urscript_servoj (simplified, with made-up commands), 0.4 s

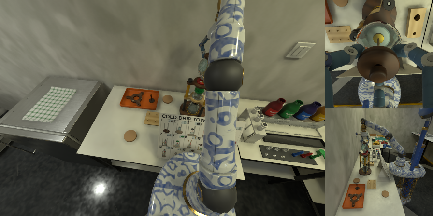R joints -15 38 -39 38 25 109 114, 583 10 450, 0 0 -100, -55 -84 0, 47, tips 0 -33 146, 27 16 146, -27 16 146. Torso joints 578. Base. Head 8 53. Camera 14 161 774, 59 8 -80, 14 -99 0
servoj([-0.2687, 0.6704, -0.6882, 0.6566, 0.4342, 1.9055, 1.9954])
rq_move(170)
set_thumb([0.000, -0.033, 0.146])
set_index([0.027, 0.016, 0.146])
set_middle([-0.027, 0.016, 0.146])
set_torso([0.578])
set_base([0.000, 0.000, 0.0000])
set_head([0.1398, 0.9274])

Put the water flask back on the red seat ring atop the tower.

servoj([-0.2978, 0.6493, -0.6939, 0.7315, 0.4181, 1.8570, 1.9858])
rq_move(197)
set_thumb([0.000, -0.007, 0.135])
set_index([-0.006, -0.002, 0.127])
set_middle([0.005, -0.001, 0.128])
